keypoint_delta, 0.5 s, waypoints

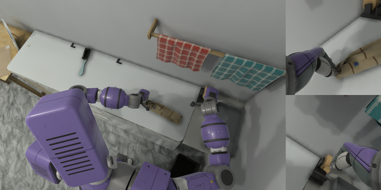R 286 1022 375, 7 99 15, 40 -17 90, 0, tips 14 40 126, 17 51 126, 4 46 125, -13 47 122. L -78 1123 393, -4 99 -10, -40 -10 -91, 0, tips 14 -39 125, 20 -50 126, 3 -48 125, -13 -47 121. Base. Camera 1965, -8 93 36, 100 8 0

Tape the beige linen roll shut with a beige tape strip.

R487492487506497514506495514t503526490i503485494m501495497 L492501505516498490516499490t503481493i500510496m501504498r500500500 B500500500
